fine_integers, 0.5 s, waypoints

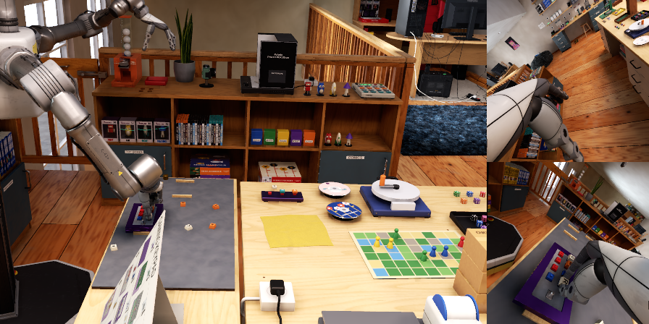R 410 -527 48, 3 5 -100, 35 93 5, 4, tips 16 35 134, 17 62 135, 7 49 68, -11 47 60. L 617 215 439, 0 0 -100, -100 0 0, 104, tips 9 10 133, 25 -112 135, 6 -113 135, -11 -113 131. Base. Camera 143 -1939 804, 35 86 -37, 93 -37 4
40991,-52697,4797,5602,30709,798,396,1602,3508,13392,1715,6196,13531,674,4851,6774,-1090,4699,6025,61724,21481,43899,22208,-22203,-8,10370,876,996,13307,2488,-11245,13485,649,-11259,13531,-1132,-11325,13128,0,0,0

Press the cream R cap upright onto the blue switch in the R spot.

40991,-52697,5197,5442,30756,809,65,1702,4720,13020,1932,5112,13129,668,4847,6754,-1089,4708,6028,61836,21221,43899,22216,-22208,-18,10370,876,997,13307,2488,-11245,13485,649,-11258,13531,-1132,-11325,13128,1,10,5
